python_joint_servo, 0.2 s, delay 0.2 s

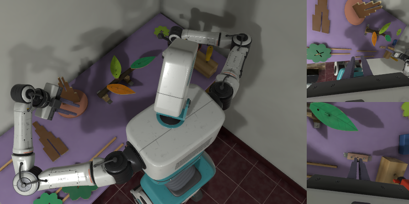R joints 81 65 -90 104 -95 83 -150, 441 -339 70, 0 0 -100, 17 -99 0, 8. L joints 76 63 -44 104 -60 107 -99, 385 241 312, -10 -50 -86, 52 -76 39, 24. Torso joints 384. Base. Camera -269 353 1422, 38 -31 -87, -60 -80 2
right.servo_j([1.416, 1.129, -1.566, 1.811, -1.666, 1.457, -2.624])
right.gripper.move(0.008)
left.servo_j([1.332, 1.093, -0.769, 1.808, -1.055, 1.861, -1.726])
left.gripper.move(0.024)
torso.move(0.384)
base.move(0.000, 0.000, 0.000)

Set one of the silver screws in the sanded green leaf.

right.servo_j([1.487, 0.921, -1.570, 1.673, -1.626, 1.511, -2.559])
right.gripper.move(0.000)
left.servo_j([1.330, 1.094, -0.769, 1.809, -1.055, 1.860, -1.727])
